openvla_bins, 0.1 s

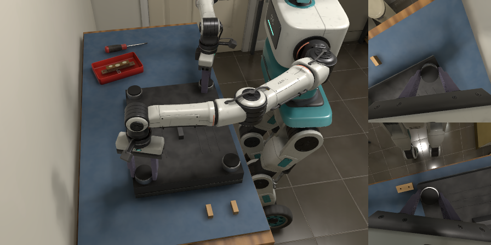R 86 -150 1397, -1 67 74, -21 72 -66, 57. L -125 160 1112, -1 67 74, -99 -12 10, 57. Base. Camera 1020, 1 -67 -74

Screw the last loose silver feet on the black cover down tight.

128 128 128 128 159 162 107 128 128 128 127 159 162 104 128 128 128
